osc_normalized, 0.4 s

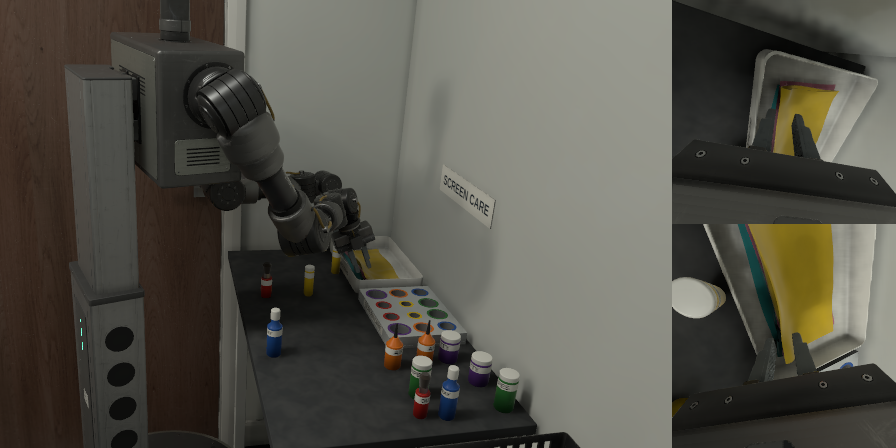R 585 -14 55, 36 -11 -93, 88 -28 37, 24. L 636 149 54, 36 -11 -93, 88 -28 38, 24. Base. Camera -414 -1382 797, 51 78 -34, 85 -52 7

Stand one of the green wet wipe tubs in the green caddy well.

[-0.045, 0.010, 0.124, 0.000, 0.000, 0.000, 0.56, -0.050, 0.011, 0.119, 0.000, 0.000, 0.000, 0.56, 0.000, 0.000, 0.000]
